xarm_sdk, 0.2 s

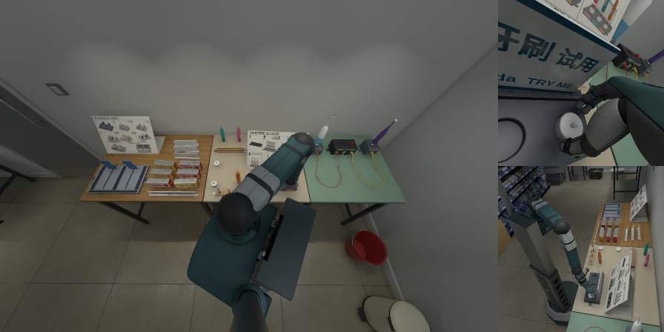R -55 -504 61, 3 1 -100, -28 -96 -2, 54, tips 15 13 125, 24 81 125, 7 83 126. Base. Head -64 57. Camera -29 110 1098, 24 -48 -84, -90 -44 0
arm.set_servo_cartesian([-55.0, -503.9, 60.7, -179.0, -1.3, -16.5])
arm.set_gripper_position(480)
arm.move_thumb(15.5, 12.9, 124.6)
arm.move_index(23.9, 81.3, 125.2)
arm.move_middle(7.1, 83.0, 125.8)
base.move(0.0, 0.0, 0.0)
head.move(-63.8, 57.4)

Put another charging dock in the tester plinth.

arm.set_servo_cartesian([-44.1, -495.4, 86.5, -179.0, -1.3, -15.5])
arm.set_gripper_position(532)
arm.move_thumb(15.5, 8.9, 124.6)
arm.move_index(23.9, 84.2, 125.6)
arm.move_middle(6.1, 84.1, 124.8)
